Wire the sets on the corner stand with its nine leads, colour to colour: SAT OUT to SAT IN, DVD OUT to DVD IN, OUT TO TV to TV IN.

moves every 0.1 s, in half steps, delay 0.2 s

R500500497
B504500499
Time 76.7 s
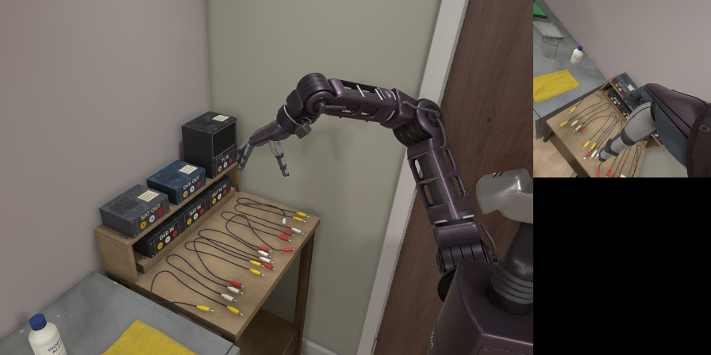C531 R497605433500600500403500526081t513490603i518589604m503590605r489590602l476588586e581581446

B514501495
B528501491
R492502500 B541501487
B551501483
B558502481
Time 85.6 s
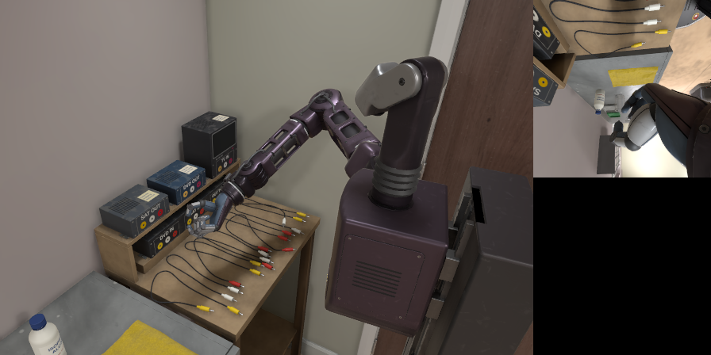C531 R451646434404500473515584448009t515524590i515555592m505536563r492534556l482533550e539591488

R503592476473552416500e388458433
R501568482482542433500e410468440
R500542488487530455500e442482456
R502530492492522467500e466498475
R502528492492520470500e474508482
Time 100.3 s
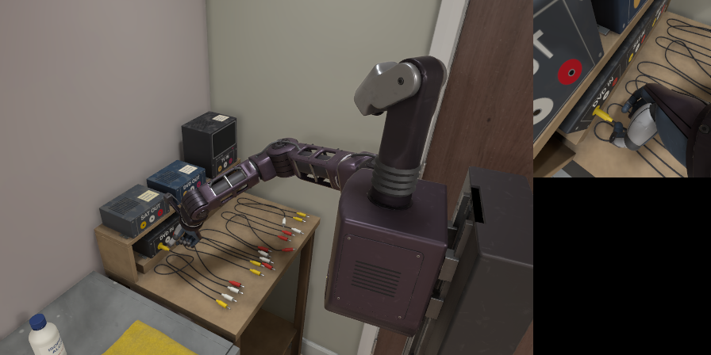C531 R435688463442576472527550582010t515523590i514556592m505537562r492534555l482533549e514619476

R539506474517400499500e533478522
R537508473518398501500e531482518
R537506473518398506500e526480515
R539506474516398507500
R538506471514398508500
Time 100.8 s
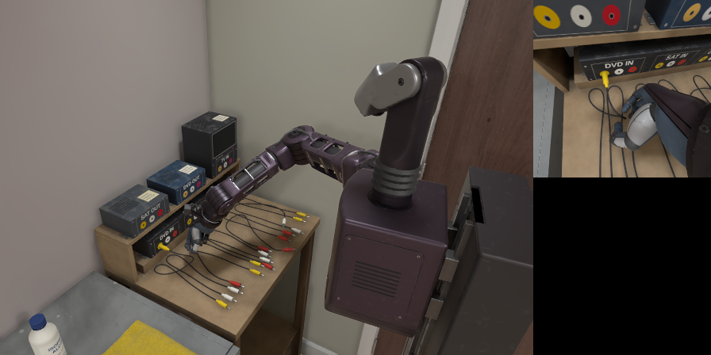C531 R448688456479583449455538581010t515523590i514556592m505537562r492534555l482533549e524614483

R535504472509404508500
R534502474508408507500
R531502475506410506500e504514500
R534502471503408507500e510534499
R539504470501404510500e511542497
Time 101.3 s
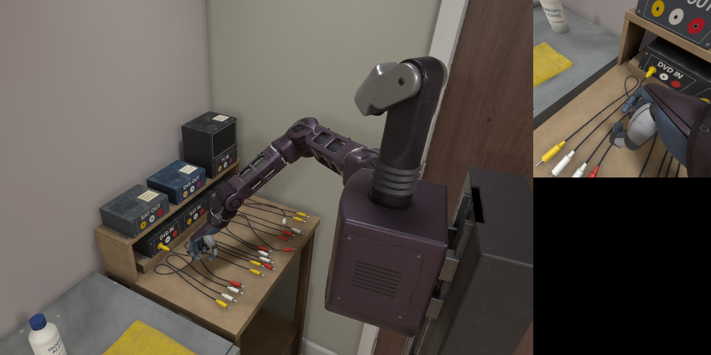C531 R459690450516589457406527519010t515523590i514556592m505537562r492534555l482533549e526609485

R542506469497402517500e501538494
R541512471490404520500
R536516475487412522500
R531518479485426521500
R524518484488446516500
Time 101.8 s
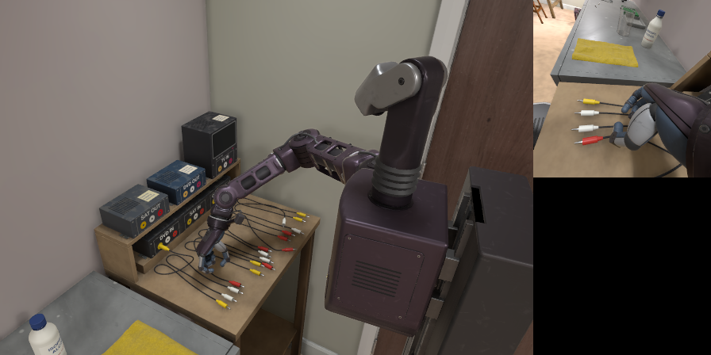C531 R469692443534592479421516441010t515523590i514556592m505537562r492534555l482533549e528618484

R515514490491466511500
R506510494
R502506497499496502500
R501502498
hold
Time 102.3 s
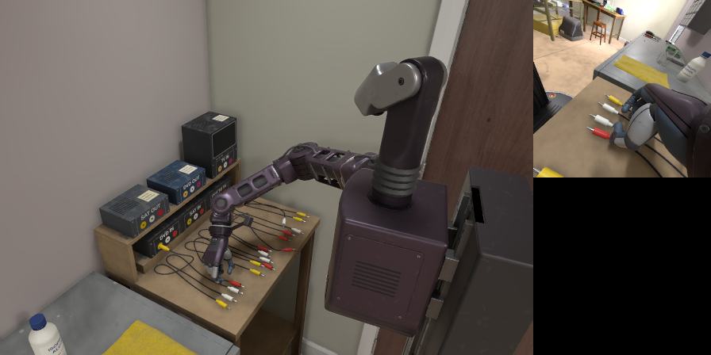C531 R474696440530594483451500413010t515523590i514556592m505537562r492534555l482533549e527626481

hold
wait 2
R512506491500498500500
R526512483
R541518478500496500500e516500507
R548522475501496498500
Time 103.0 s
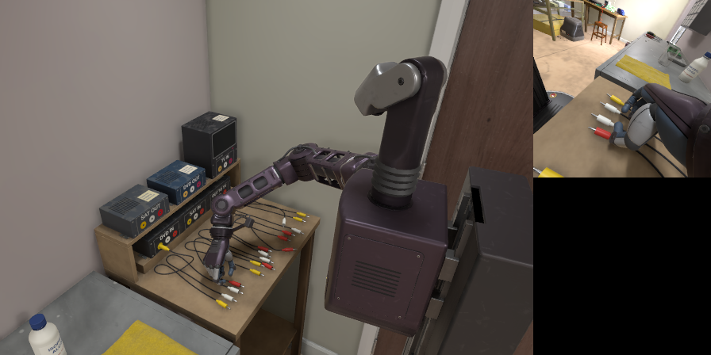C531 R475697439530594483452500412010t515523590i514556592m505537562r492534555l482533549e528626481

R542522476500496500500
R535522481500496500500
R518520490
R502516497
R485508505
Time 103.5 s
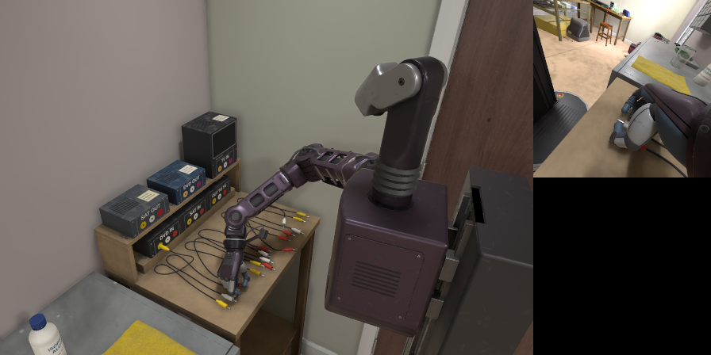C531 R485703435531594485455500411010t515523590i514556592m505537562r492534555l482533549e532627483

R475502511
R471500513
R470500512
R468500514
R474500512
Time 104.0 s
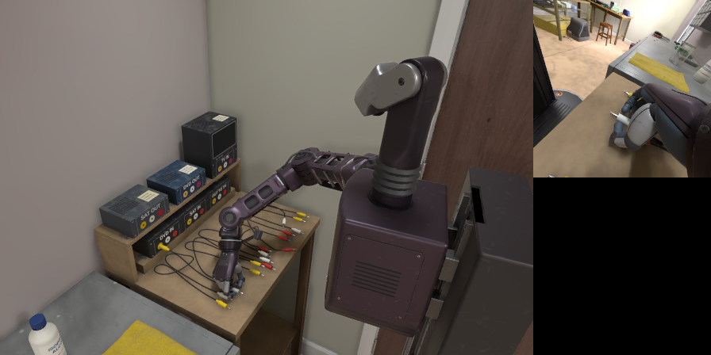C531 R480705437531594484455500411010t515523590i514556592m505537562r492534555l482533549e530630481

R497504501
R518508490
R519506488
R509502493
hold
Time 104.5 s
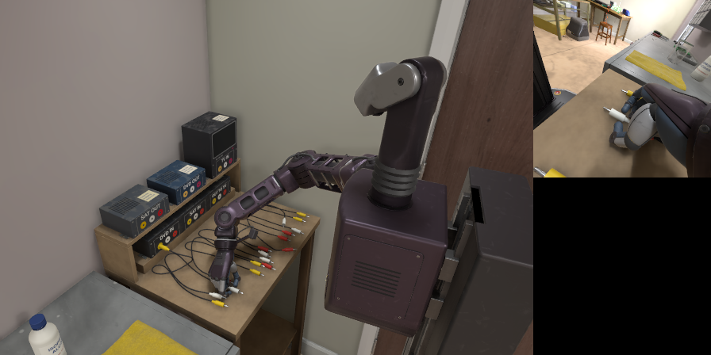C531 R479706438531594484455500411010t515523590i515555592m505537562r492534555l482533549e527631479

hold
hold
hold
Rt500504500i501495500
hold
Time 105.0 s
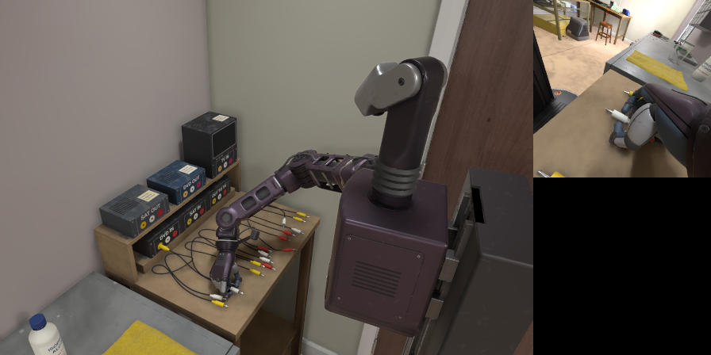C531 R479706437531594485455500411010t515523590i515555592m505537562r492534555l482533549e528631480

Ri501495500
Rt499502500i500495500
Rt499502500i500495500
Rt500498500i500499500
Rt501503498i501496497m500500499r500500499l501500500
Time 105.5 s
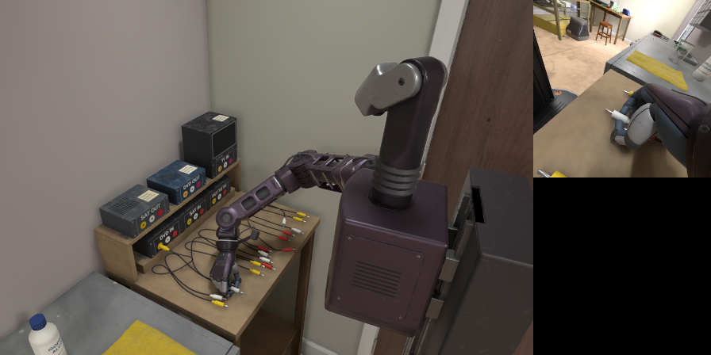C531 R479706438531594485455500411003t515527590i515549592m505537562r492534555l482533549e528631480

Rt501509495i502492494m500500497r500500497l501500498
Rt501513494i502489493
Rt500507497i501494497m500500497
Rt501504499i500495499m500500497r500500498l500500498
R501496498r500500498
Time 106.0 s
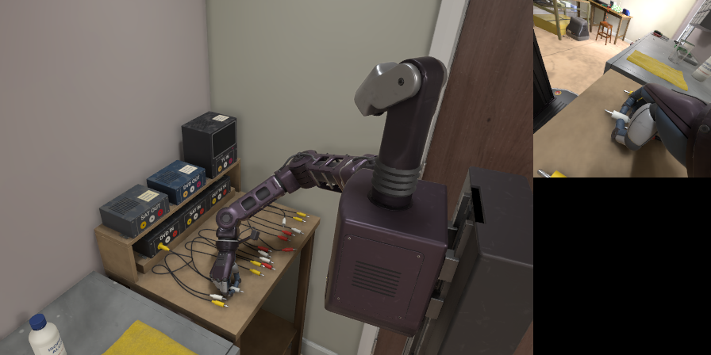C531 R479706438531594485455500411001t515528589i517547590m505537559r492534553l482533548e528631480

R501490498m500500497r500500498l500500498
R500482500501502498500r500500498l500501498
R495472501504510498500e503476511
R491464504509524493500i501495497m500500498r500501498l500501498e502464515
R482458510513544489500
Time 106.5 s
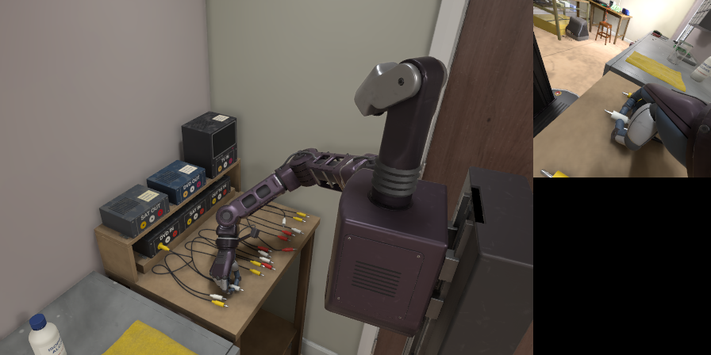C531 R479704438531594485454501411002t515528590i516547592m505537555r492534550l482534545e528630480

R474458517516564484500t501506498i501494497m500501498
R467460524514580480500t501507497i501493496r500501499
R465466528512592479500t501509496i501492495
R464474530507598484500t501510495i501491494e503452511
R464482530504598489500t501511495i502490494r499501499e502458508
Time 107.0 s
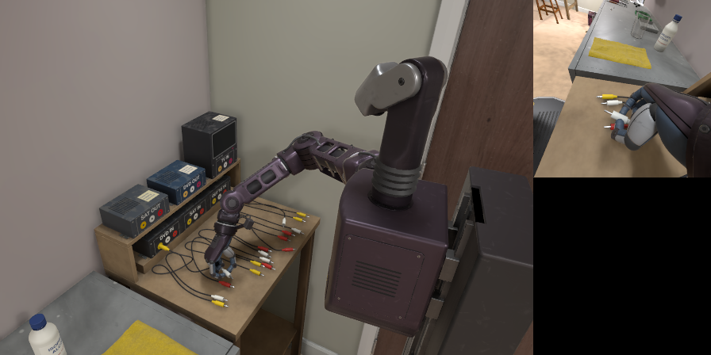C531 R473694442534592479417518447002t515528590i516547591m505538553r492535548l482535543e531619485

R465490528500598493500t501512494i502489493e515490506
R466494529497602493500t502513494i503488493e519514504
R465498531495604492500e512522500
R463498531492602493500e496520495
R462500529491602492500
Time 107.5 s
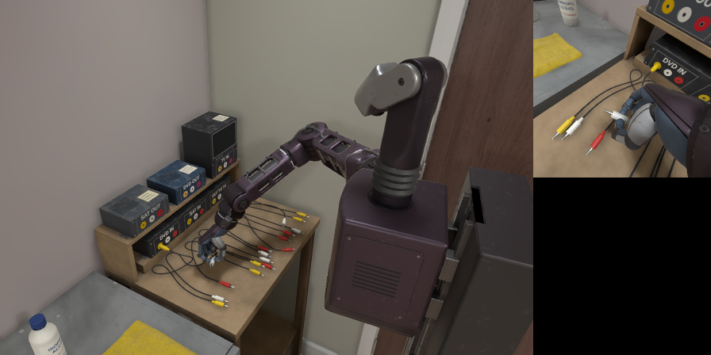C531 R463690450514589457409528529001t515528590i516546591m505538553r491536547l482535543e533613487

R464502530489604491500
R465500528485604494500
R466500526483602497500e468516483
R467500524483598497500e465514481
R465500523484592500500e464518479
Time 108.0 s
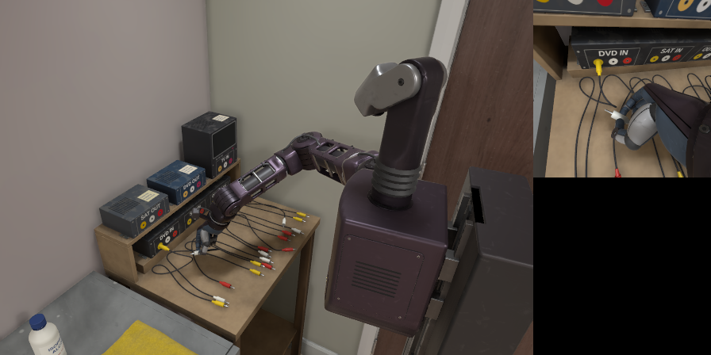C531 R452690458476584452468540586001t515529590i516546591m505538553r491536547l482535543e529619484

R463502522487582502500e465520477
R461504523491566504500e462516475
R462508521495550501500
R464510518497532501500
R471510513499520502500
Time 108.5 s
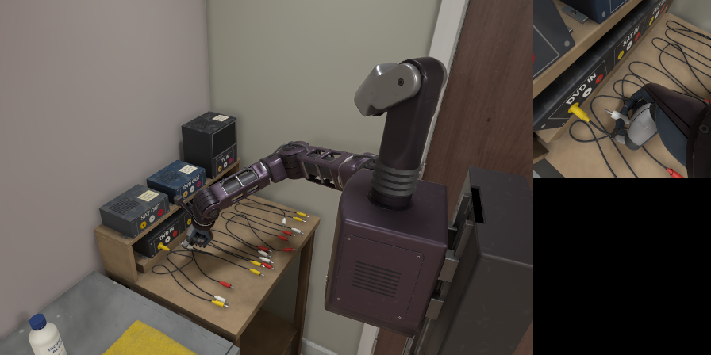C531 R442691465446579471531551581001t515529590i516546591m505538553r491536547l482535543e520623478

R480508509502512501500
R488504504502506501500t501509496i502491495
Rt501505498i501494497
hold
R501500498
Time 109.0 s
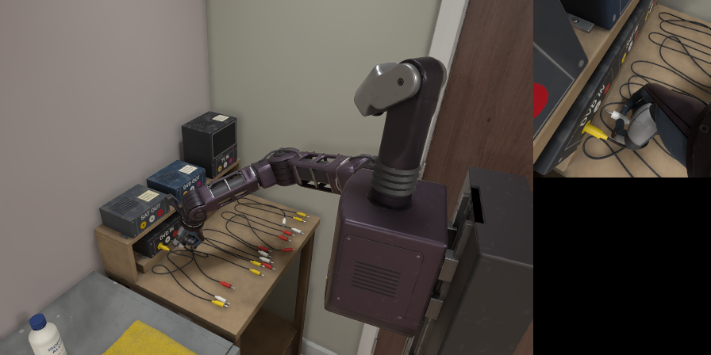C531 R435693469442579478542551575001t515528590i516547591m505538553r491536547l482535543e513626473

hold
hold
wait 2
R496498500499500497500
R492498502498502496500
R488498504498502496500
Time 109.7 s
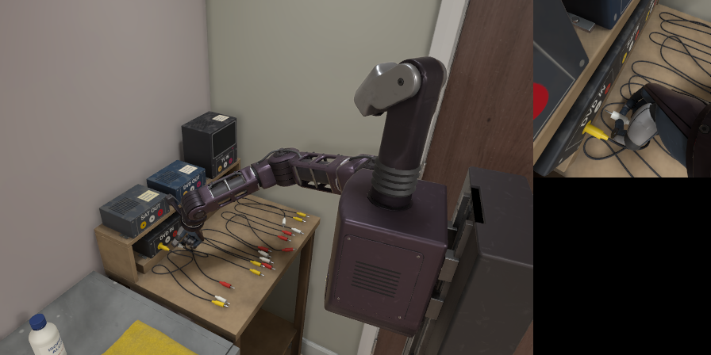C531 R435694469442579478541551575002t515528590i516547591m505538553r491536547l482535543e513626473

R490498506
R491498504
R493498503
hold
hold
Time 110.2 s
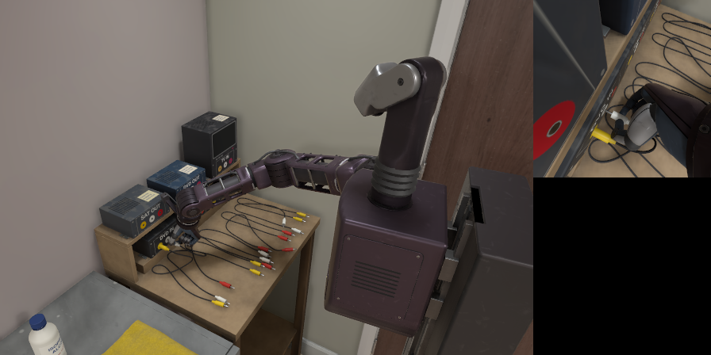C531 R433694470444580477543551574002t515528590i516547591m505538553r491536547l482535543e510626471

hold
hold
hold
R499498497502504504500t501510496i502491495
R499498497506508510500t501512495i502489494
R499498497508510514500t501512494i502488493
